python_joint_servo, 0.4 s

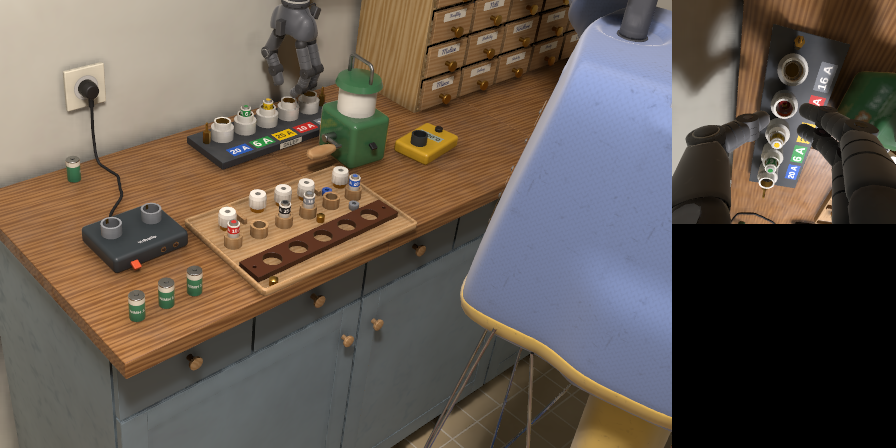R joints 121 34 -125 103 -68 20 -19, 784 -223 967, 0 1 -100, -100 10 0, 37, tips 0 -31 176, 15 29 178, -15 29 178. Torso joints 628. Camera -201 1221 1817, 41 -71 -57, -83 -55 9
arm.servo_j([2.105, 0.595, -2.187, 1.793, -1.180, 0.353, -0.340])
arm.gripper.move(0.037)
arm.move_thumb(0.000, -0.031, 0.176)
arm.move_index(0.015, 0.029, 0.178)
arm.move_middle(-0.015, 0.029, 0.178)
torso.move(0.628)

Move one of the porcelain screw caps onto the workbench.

arm.servo_j([2.147, 0.535, -2.147, 1.878, -1.169, 0.382, -0.418])
arm.move_thumb(0.000, -0.031, 0.177)
arm.move_middle(-0.015, 0.030, 0.178)
